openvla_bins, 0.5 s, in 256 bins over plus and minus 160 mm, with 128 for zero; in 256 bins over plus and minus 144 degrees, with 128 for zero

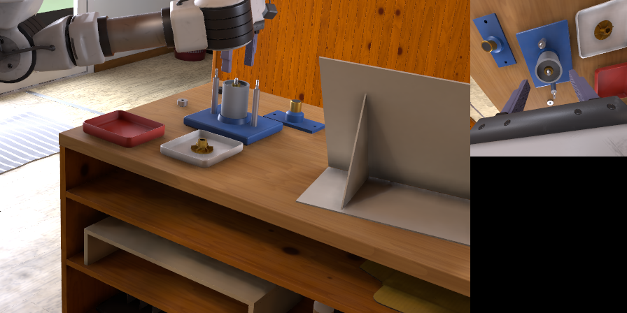R 6 -204 1711, -8 92 38, -60 26 -76, 72. Base. Camera 608, 7 -92 -38

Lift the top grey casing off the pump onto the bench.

126 148 136 128 128 128 168 128 128 128
